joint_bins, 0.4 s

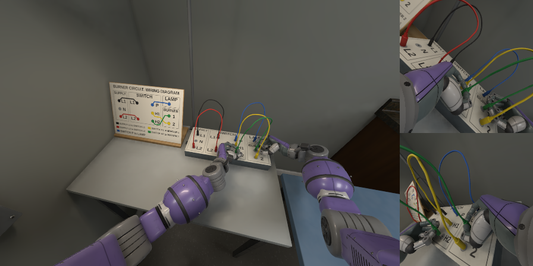R joints 37 27 11 54 90 -71 -17, 525 -287 66, 3 89 -45, 100 -3 1, 0, tips 17 35 106, 19 56 109, 6 45 62, -10 43 56. L joints 39 -1 -58 74 -34 -29 143, 513 -201 77, 34 -89 -31, -92 -39 10, 2, tips 17 -34 107, 19 -56 108, 6 -45 62, -10 -43 56. Torso joints 511. Base. Head -3 44. Camera 118 -4 570, 72 -4 -69, -5 -100 0

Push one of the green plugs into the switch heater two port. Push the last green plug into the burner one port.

128 128 128 128 128 128 128 1 128 128 128 128 128 128 128 128 128 128 128 128 125 126 131 122 121 134 131 0 128 128 128 128 128 128 128 128 128 128 128 128 128 128 128 128 128 128
